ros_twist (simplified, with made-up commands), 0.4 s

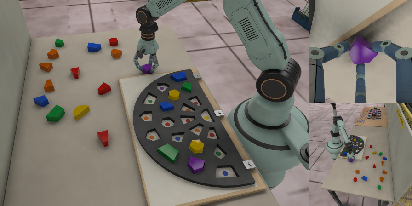R 351 -384 29, 0 0 -100, 45 -89 0, 45, tips 0 -30 146, 26 16 146, -27 16 146. Base. Camera 576 585 742, -19 -70 -69, -97 24 2

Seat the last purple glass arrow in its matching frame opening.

twist: {linear: {x: 0.000, y: 0.000, z: 0.009}, angular: {x: 0.00, y: 0.00, z: 0.00}}
gripper: {position: 0.026}
thumb: {thumb_x: 0.000, thumb_y: 0.008, thumb_z: 0.000}
index: {index_x: -0.008, index_y: -0.006, index_z: -0.002}
middle: {middle_x: 0.007, middle_y: -0.006, middle_z: -0.002}
cmd_vel: {linear: {x: 0.000, y: 0.000}, angular: {z: 0.000}}
